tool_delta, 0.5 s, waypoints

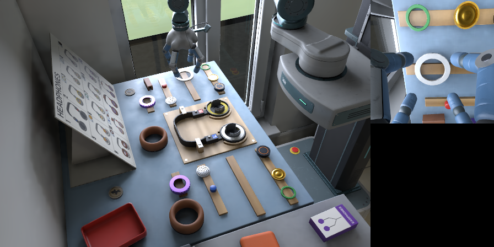R -45 719 1045, 0 100 0, -47 1 -88, 84, tips 0 -52 157, 52 0 157, 0 51 157, -52 0 157. Camera 768, -4 70 71, 100 5 0

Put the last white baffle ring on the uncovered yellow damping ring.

R499501537500500500501t500500500i500500500m500500500r500500500
